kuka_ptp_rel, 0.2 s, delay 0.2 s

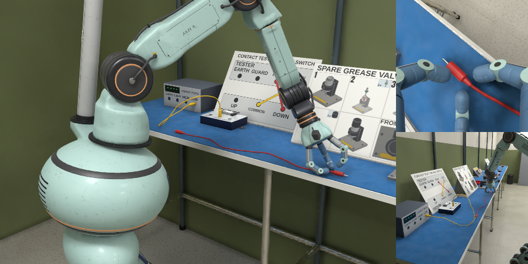R joints 5 43 103 -77 30 -50, 531 -171 16, 24 -52 -82, -36 74 -57, 30, tips 0 -23 132, 20 11 133, -20 12 132. Torso joints 265. Base. Camera -330 -1081 513, 40 86 -30, 91 -42 0

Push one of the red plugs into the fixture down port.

PTP_REL {A1 -0.04, A2 0.59, A3 -0.15, A4 -0.72, A5 -0.07, A6 0.86}
GRIP(30.4)
